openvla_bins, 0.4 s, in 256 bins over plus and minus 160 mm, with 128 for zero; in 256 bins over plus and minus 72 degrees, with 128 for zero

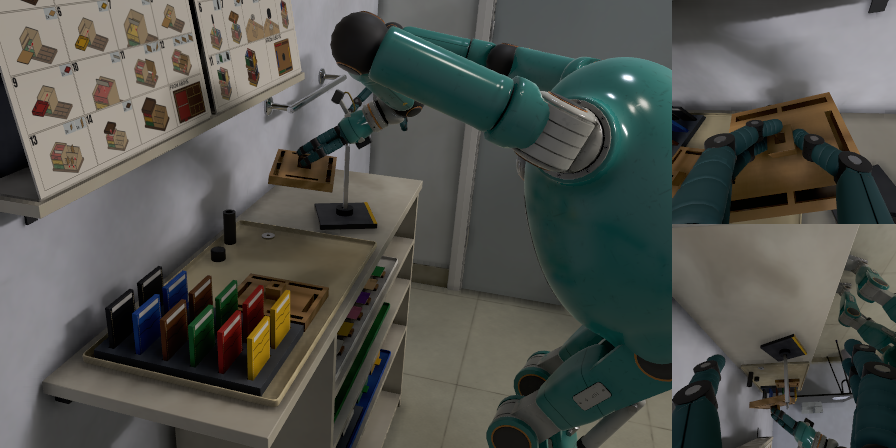R 102 -264 1709, -19 97 -17, 95 14 -27, 126, tips 0 -75 146, 12 74 147, -12 74 147. L -60 -141 1374, -86 45 24, 17 -19 97, 15, tips 0 17 144, 12 -10 144, -12 -21 147. Base. Camera 611, 3 -92 -40

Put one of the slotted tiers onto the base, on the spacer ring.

128 128 128 128 128 128 255 128 128 128 128 128 128 128 128 128 164 63 166 129 116 117 0 128 132 130 128 125 128 128 123 130 128 128 128
